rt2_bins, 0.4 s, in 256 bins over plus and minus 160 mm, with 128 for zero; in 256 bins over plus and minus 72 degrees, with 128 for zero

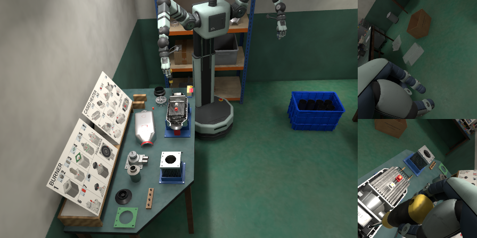R 474 -530 1119, -2 9 -100, 91 -41 -5, 24, tips 12 19 104, 20 57 105, 5 54 104, -8 36 47. L 453 329 1152, -1 1 -100, -95 30 1, 5, tips 13 -26 104, 13 -52 106, 5 -36 63, -9 -34 56. Base. Camera 1854 -951 2060, -70 23 -68, 38 92 -7

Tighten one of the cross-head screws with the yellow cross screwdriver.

0 134 128 128 128 128 217 226 128 128 128 128 128 128 128 128 128 128 128 128 128 128 128 128 128 128 238 128 128 128 128 128 128 128 128 128 128 128 128 128 128 128
